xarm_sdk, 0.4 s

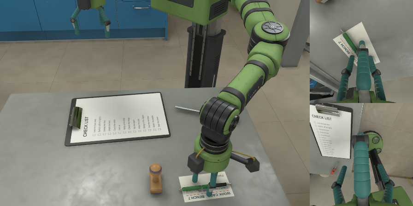R 457 -65 225, 0 0 -100, 0 -100 0, 102. L 556 458 14, 0 0 -100, -65 -76 0, 45. Camera 964 651 635, -57 -52 -64, -67 74 0
right.set_servo_cartesian([457.1, -65.0, 225.0, -180.0, 0.0, 0.0])
right.set_gripper_position(850)
left.set_servo_cartesian([556.0, 457.6, 14.1, 179.9, 0.0, -40.3])
left.set_gripper_position(376)

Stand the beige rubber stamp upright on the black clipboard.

right.set_servo_cartesian([457.2, -65.0, 225.0, -180.0, 0.0, 0.0])
left.set_servo_cartesian([557.6, 455.8, 41.5, 180.1, -0.3, -40.3])
left.set_gripper_position(426)
